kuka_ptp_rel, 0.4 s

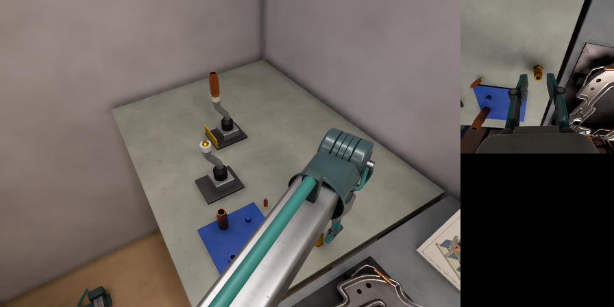R joints 95 90 232 235 0 -90 -168, -37 -922 53, 0 0 -100, -95 31 0, 36. Torso joints 680. Base. Camera -78 -559 623, 42 -57 -71, -84 -53 -7

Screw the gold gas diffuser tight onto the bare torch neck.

PTP_REL {A1 0.02, A2 -0.24, A3 -0.3, A4 -0.3, A5 0.00, A6 0.24, A7 -0.02}
